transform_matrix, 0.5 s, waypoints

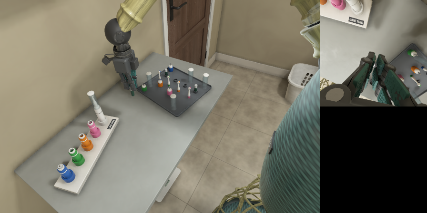R 732 -126 191, 0 0 -100, 17 -99 0, 7. Base. Camera 290 367 724, 37 -59 -72, -88 -46 -7
matrix: 0.986 0.166 -0.002 0.732 0.166 -0.986 -0.003 -0.126 -0.002 0.003 -1.000 0.191; gripper: 0.007
base: 0.000 0.000 0.000

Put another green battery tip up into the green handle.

matrix: 0.984 0.180 -0.002 0.773 0.180 -0.984 -0.001 0.063 -0.002 0.000 -1.000 0.208; gripper: 0.000
